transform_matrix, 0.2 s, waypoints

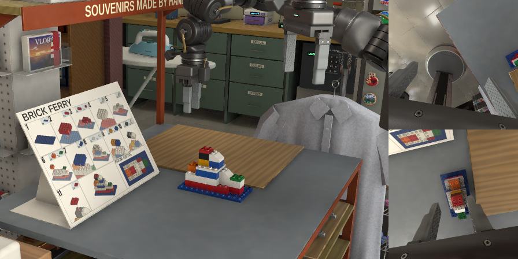R 524 -478 233, 0 0 -100, -69 -73 0, 43. L 457 5 427, 0 0 -100, 0 -100 0, 110. Base. Camera 992 965 639, -30 -91 -30, -95 30 3
right matrix: 0.728 -0.686 0.002 0.524 -0.686 -0.728 0.000 -0.478 0.002 -0.001 -1.000 0.233; gripper: 0.043
left matrix: 1.000 0.000 -0.001 0.457 0.000 -1.000 0.001 0.005 -0.001 -0.001 -1.000 0.427; gripper: 0.110
base: 0.000 0.000 0.000

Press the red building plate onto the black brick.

done
